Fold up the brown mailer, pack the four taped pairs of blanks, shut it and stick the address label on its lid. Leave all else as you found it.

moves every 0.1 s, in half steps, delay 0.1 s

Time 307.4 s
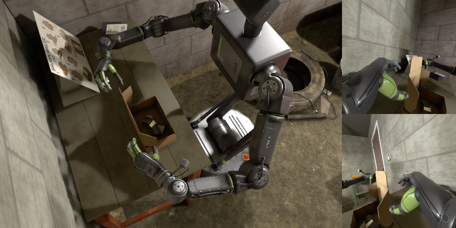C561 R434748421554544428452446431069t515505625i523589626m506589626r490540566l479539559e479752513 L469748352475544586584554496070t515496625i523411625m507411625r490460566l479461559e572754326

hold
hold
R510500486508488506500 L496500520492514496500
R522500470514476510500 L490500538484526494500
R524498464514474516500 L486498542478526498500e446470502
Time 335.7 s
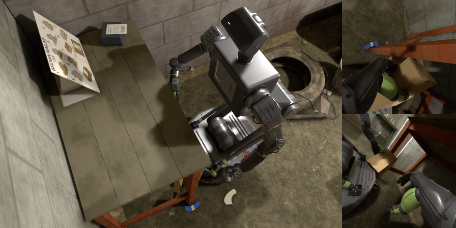C561 R499883490497593463492462408070t515504624i524589625m506589626r490540566l479539559e559807543 L535905375412506548527424559065t515498624i521417625m504418625r487415621l472395602e621823391

Li500499500m500505500
Lm500505500
Lm500505500
Lm500505500
Lt500495501i500502500m499500500
Lt500489500i500505500m500500499r500501500
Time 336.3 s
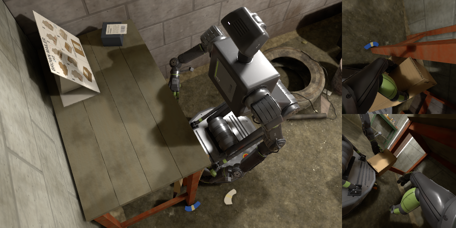C561 R499883490497593463492462408070t515504624i524589625m506589626r490540566l479539559e559807543 L535905375412506548527424559063t515498624i521416625m504425626r487415621l472395602e621823391

Lt501484500i500507500m500502499r500502500l500501500
hold
Li500507500m500504500
Lt500486500r500502500
Ll500516507
Lm500504499r500502500l501517507
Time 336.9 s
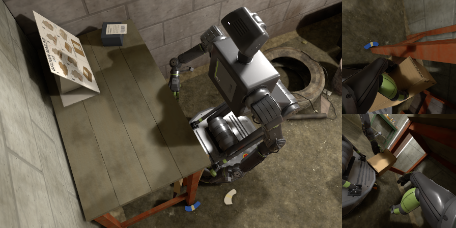C561 R499883490497593463492462408070t515504624i524589625m506589626r490540566l479539559e559807543 L535905376412506548527424559060t515496624i521417625m504424625r487416621l472397602e621823391

Lt500483500i500508500
Lt501477498i499511499m500506498r500503500l501506502
Lt501476498m500505499
L498494502m500505499r500503500
L496490506t500476498r500503500
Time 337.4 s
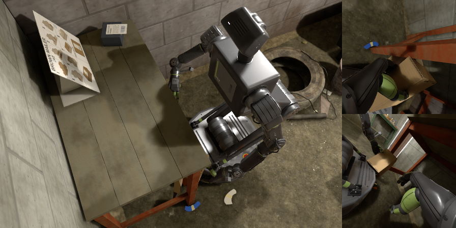C561 R499883490497593463492462408070t515504624i524589625m506589626r490540566l479539559e559807543 L534905376412506548527424559058t515495624i520419625m504426625r487417621l473414610e621823391

L496484508r500503500l500499500
L494478510i500511499r500503500
L492472510
L492470510
L496480506r500503500
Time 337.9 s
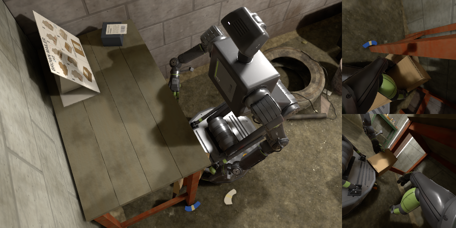C561 R499883490497593463492462408070t515504624i524589625m506589626r490540566l479539559e559807543 L533899379413506548527424559050t514490624i521420624m504430624r487421621l473413610e626821391

Lt503478497i500514499m500506500
hold
Lr500503500
hold
hold
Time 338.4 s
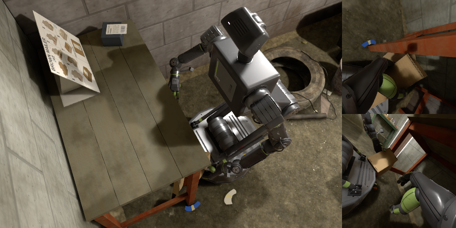C561 R499883490497593463492462408070t515504624i524589625m506589626r490540566l479539559e559807543 L532898379413506548527424559044t514488624i521424624m504435624r487425621l473413610e627821391

L494490502t502477497r500502500
L488480508
L486474514
L488474512t504478497r500502500
L492484508
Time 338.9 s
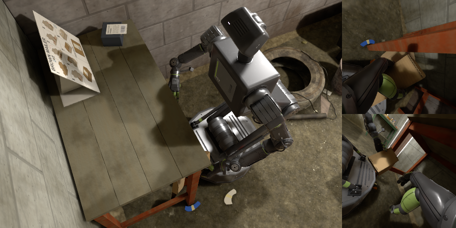C561 R499883490497593463492462408070t515504624i524589625m506589626r490540566l479539559e559807543 L530893381412507548527424559043t513488624i521425624m504435624r488427621l473413610e630819390

hold
hold
Lt505478497r500502500
B500499500
B500491500
B500476500
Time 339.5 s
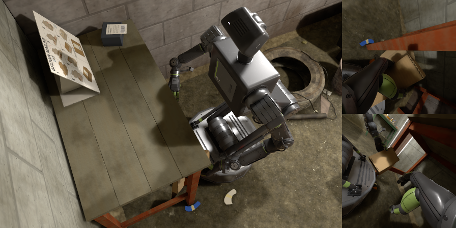C561 R499883491497593463493463407070t515504624i524589625m506589626r490540566l479539559e559807544 L529892383412506548527424559043t514488624i521425624m504435624r488428621l473413610e629819392

B500461501
B500454501
L498496504 B500456501
B500467500
B500484500
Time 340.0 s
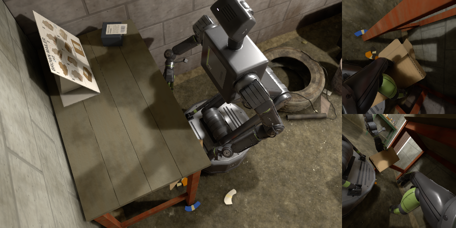C561 R489883511497592462493462408070t515504624i524589625m506589626r490540566l479539559e549807563 L520892403412507547526424560042t515488624i521425624m504435624r488428622l473413610e620819411

hold
hold
Lt504478496i500508500m500501499
hold
hold
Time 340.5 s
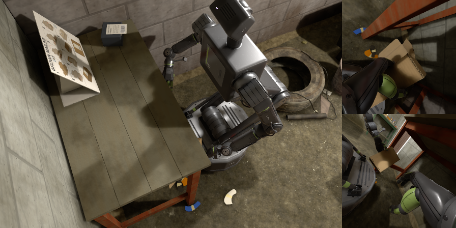C561 R489883511497593463493463408070t515504624i524589625m506589626r490540566l479539559e549807563 L520892403412507547526424559042t515487624i521424624m504436623r488428622l473413610e620819412

R498500500
hold
hold
L500498498
R500490500e502490500 L500490500e502490500
R500476500e502478500 L500478500e500478502
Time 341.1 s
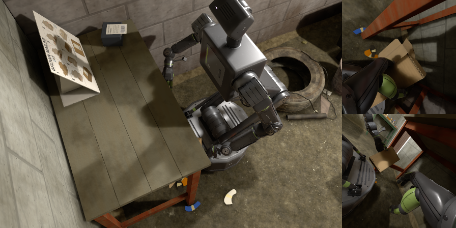C561 R489883511497593463493462408070t515504624i524589625m506589626r490540566l479539559e549807564 L520892403412507547526424559042t515487624i521424625m504436623r488428622l473413610e620818412

R498464498e500466500 L498466498e500466502
R498456498e502458502 L498456498e504458498
R500446498e504452506 L500446500e510452492
R500450500e504454504 L500452500e506454494
R500458500e502458500 L500458498e500458500
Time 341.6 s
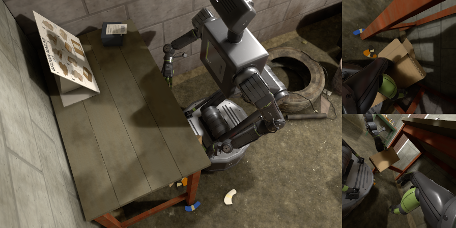C561 R489871511497593463493462408070t515504624i524589625m506589626r490540566l479539559e550795565 L520880403412507547526424559042t516488624i521424625m504436623r488428622l473413610e622807411

R500462498e500460498 L498460498e500460502
R500460498e502460500 L500460498t502479497m500499501r500503500e500460500
R500458498e502460500 L500460498e500460500
R500460498e502460500 L500460500e500460502
R500460498e500460500 L498460500e500460504
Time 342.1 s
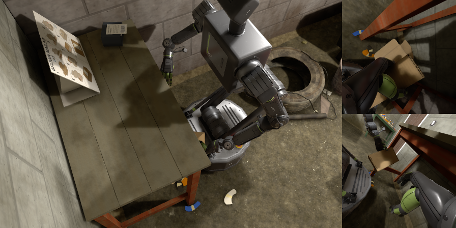C561 R489860511497593463493463408070t515504624i524589625m506589626r490540566l479539559e550784564 L520869403412507548526424559043t515487624i521424625m504435624r488431622l473413610e622796411

R498460500e500460500 L498458500e500460502
R498460500e500460500 L498458498e500460502
R500460498e502460498 L500462498e500460502
R500460498e502460498 L500462498m500501500r500502500e498460504
R500466498e498462496 L500466498e494462506
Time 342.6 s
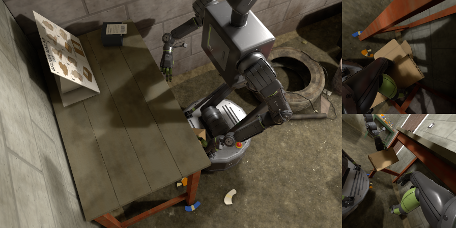C561 R489849511497593463493462408070t515504624i524589625m506589626r490540566l479539559e550773564 L520858403412507548526424559043t515487624i521424625m504435624r488431622l473413610e621785411

R498478498e498472496 L500478498e492472508
Le496488504
L498498500
R500498500
hold
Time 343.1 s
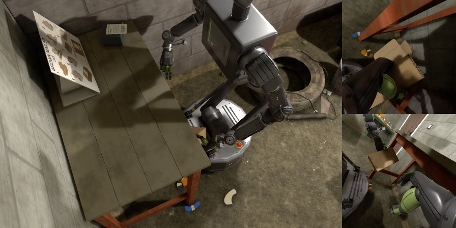C561 R489846511497593463493462408070t515504624i524589625m506589626r490540566l479539559e549770564 L519855403412507547526424559043t515488624i521424625m504436624r487431622l473413610e620782412

hold
B499500500
B492500500
B481501500
B468501500
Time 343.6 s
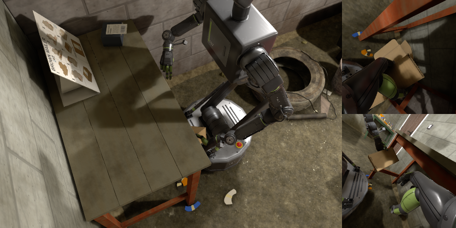C561 R490846512497593463493463408070t515504624i524589625m506589626r490540566l479539559e553770565 L521855404412507548526424559043t515488624i521424625m504436624r487431622l473413610e624782413

B458501499
B451501499
B448501499
Lt501478497r500502499 B449501499
B453501499
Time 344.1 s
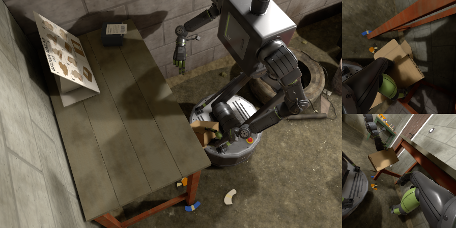C561 R514845522497593463492462408070t515504624i524589625m506589626r490540566l479539559e577770576 L544854414412507548527424559043t515488624i521424625m504436624r487432622l473413610e647781424

B462501500
B472500500
B484500500
Lm500501499r500500501
hold
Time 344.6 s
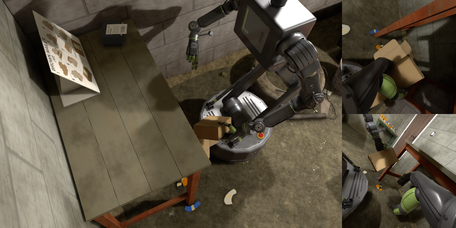C561 R529845529497593462492462408070t515504624i524589625m506589626r490540566l479539559e588770581 L559854421412506548527424559043t515488624i521424625m504436624r487432621l473413610e659782429

hold
Lr500503499
hold
hold
hold
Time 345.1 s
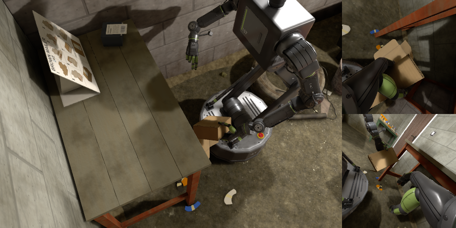C561 R528845529497593463492462408070t515504624i524589625m506589626r490540566l479539559e589770581 L558855421412507548527424559042t515488624i521424625m504436623r487432621l473413610e659781429

Lt503478497i499509500r500501500
hold
hold
L510508470490498492500
L522518442480496486500
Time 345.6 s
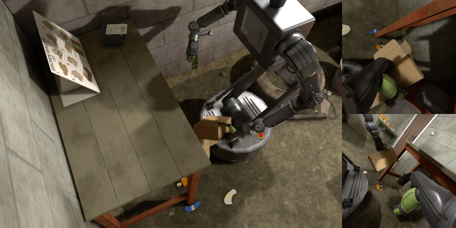C561 R528845529497593463492462408070t515504624i524589625m506589626r490540566l479539559e589770581 L559855420412508548526424560043t515488624i521423625m504436623r487432621l473413610e660781428

L527520428476494484500
L525516428474494484500
L525512426474494484500m500499501
L523508428476492486500
L523504426476492486500
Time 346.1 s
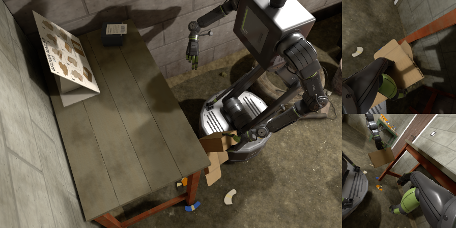C561 R528845529497593463492463408070t515504624i524589625m506589626r490540566l479539559e589770581 L566860400413531538511437577043t515488624i521423625m504436624r487432621l473413610e662779422

L523500426474494486500
L521496426474494488500
L519492428474492490500
L519488428474492490500
L519482426472494490500e504496494
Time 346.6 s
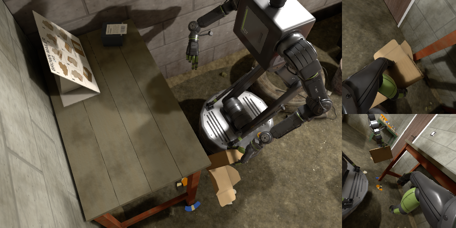C561 R528845529497593463492463408070t515504624i524589625m506589626r490540566l479539559e589770581 L572860380416549522499457590044t515488624i521423625m504435624r487432621l473413610e663778416

L515478428472494492500e502498498
L513474432474494492500e502500500
L511468430472494492500e502500498
L511464432472494494500
L509460434472496494500
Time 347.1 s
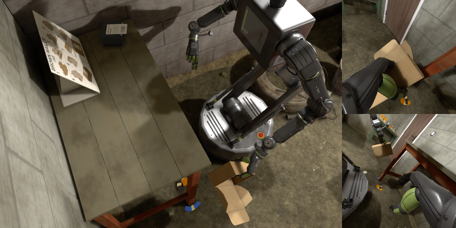C561 R528845529497593463492463408070t515504624i524589625m506589626r490540566l479539559e589770581 L576854360419559504492483598044t515488624i521423625m504435624r487432621l473413610e664777415

L505456438472496496500t501478496m500501499r501500500
L501452440472496496500
L498448444472498496500
L496444446470500498500e494504504
L492440452472500498500e492504506
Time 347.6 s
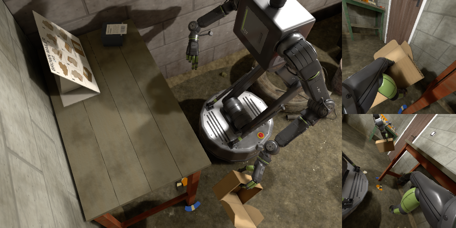C561 R528845529497593463492463408070t515504624i524589625m506589626r490540566l479539559e589770581 L577841343422561486489509599043t514488624i521423625m504436623r488432621l473413610e663777413

L488436458472500498500e496502498
L486434462472502498500
L482432468472502500500
L478428476472504500500
L472428484474506498500
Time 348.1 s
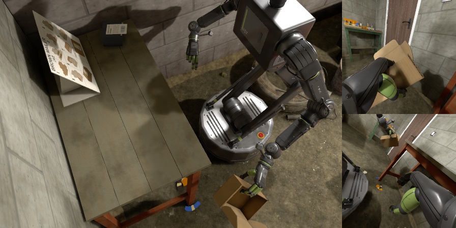C561 R528845529497593463492463408070t515504624i524589625m506589626r490540566l479539559e589770581 L574823332423556471491535593043t514488624i521423625m504436623r488432621l473413610e663777412

L470428490476508498500
L468428498476510498500
L470434504478510498500
L480458504486506500500t503478497m500499501r499500500
hold
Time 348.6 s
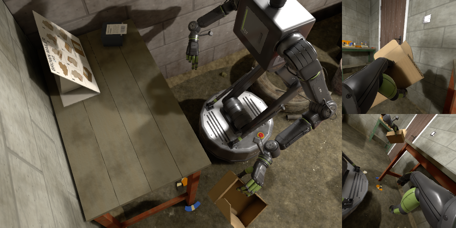C561 R528845529497593463492463408070t515504624i524589625m506589626r490540566l479539559e589770581 L567804331421551466499554584043t514488624i521423625m504436623r488432621l473413610e664775408

hold
hold
hold
hold
L496498500
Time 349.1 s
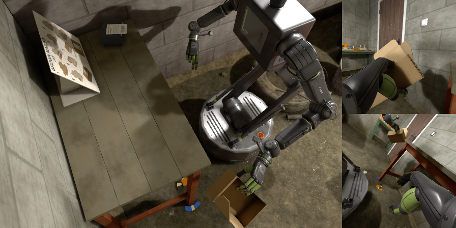C561 R528845529497593463492463408070t515504624i524589625m506589626r490540566l479539559e589770581 L566804331421551465499555583044t515488624i521423625m504435624r487431621l473413610e664775408

hold
hold
L498500500
hold
hold
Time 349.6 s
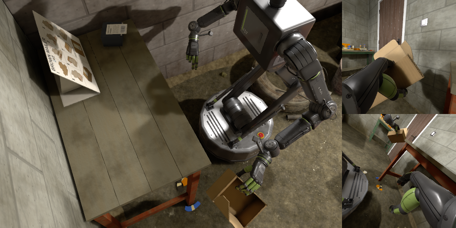C561 R528845529497593463492463408070t515504624i524589625m506589626r490540566l479539559e589770581 L566804331421551465499555583044t515488624i521423625m504435624r487431621l473413610e664775408

L484470508490506498500
L470442518480510496500
L464432524476512496500
L464434528478514498500
L466436534478514498500
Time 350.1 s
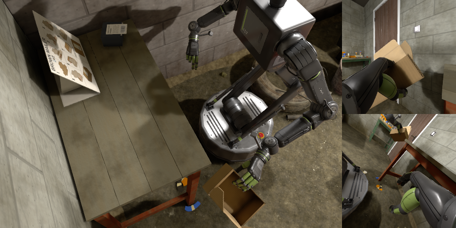C561 R528845529497593463492463408070t515504624i524589625m506589626r490540566l479539559e589770581 L560792335420548464506566575044t515488624i521423625m504435624r487431621l473413610e665774406

L466438538478514496500
L466442540478514496500
L466444544478514496500e504488482
L468446548476512498500e502490484
L468448552476512498500
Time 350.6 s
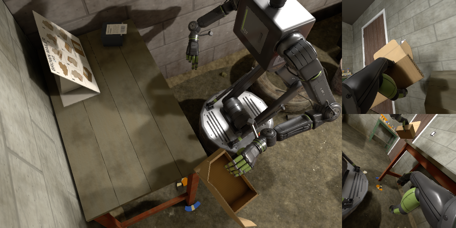C561 R528845529497593463492463408070t515504624i524589625m506589626r490540566l479539559e589770581 L551776346417544466518579558044t515488624i521423625m504435624r487431621l473413610e666771402

L468454554478512498500
L466460558478512498500
L461468562478510498500
L459480564478508498500
L457492566480506500500
